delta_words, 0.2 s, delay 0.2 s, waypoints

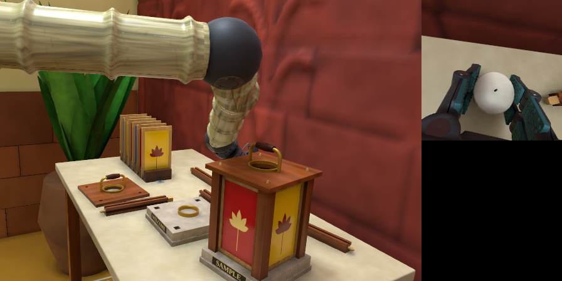R 179 428 1084, 61 77 20, 32 -1 -95, 47. Base. Camera 1233, 1 24 97, 100 -5 0

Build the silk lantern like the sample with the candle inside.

R left 1 up 16 near 1 tipaway 0 close 11 B500500500
